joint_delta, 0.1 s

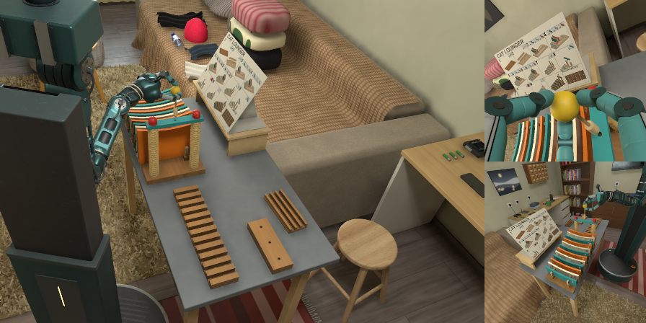R joints 6 -10 123 -63 -21 -147, 507 -158 1175, 69 -61 -40, -56 -9 -82, 29, tips 0 -23 152, 20 11 152, -20 11 152. Torso joints 838. Base. Camera -763 -452 2014, 75 1 -66, 11 -99 11

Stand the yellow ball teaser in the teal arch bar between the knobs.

R501499500515501489485t500513495i486489493m514488492 B500500500
